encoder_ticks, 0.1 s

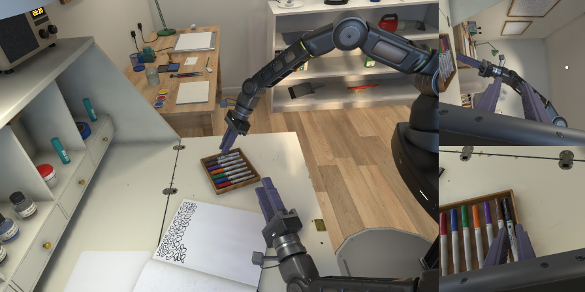R joints 1 55 -23 74 35 28 -65, 722 -283 51, 46 18 -87, 38 -93 0, 15. L joints 44 73 35 82 55 69 -71, 604 60 187, 26 -93 26, -33 17 93, 36. Torso joints 541. Camera 662 603 758, 7 -79 -61, -100 -2 -8
2061,2670,1789,2887,2451,2371,1310,15,2551,2874,2443,2986,2671,2828,1237,36,541

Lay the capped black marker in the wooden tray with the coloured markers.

2032,2618,1767,2915,2429,2398,1336,44,2551,2874,2443,2986,2671,2828,1237,36,541
